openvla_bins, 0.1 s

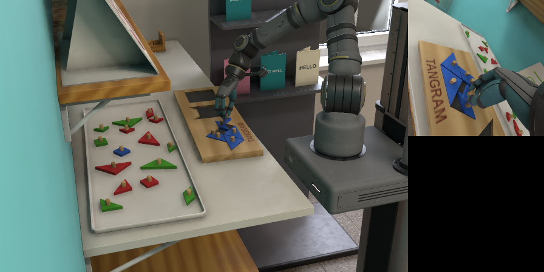R 68 -68 1647, 1 91 42, -70 31 -65, 7, tips 13 30 104, 20 50 105, 5 48 105. Base. Camera 736, -3 -90 -44

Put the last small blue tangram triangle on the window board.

129 128 129 128 129 128 12 128 128 128 128 128 128 128 128 128 128 128 128
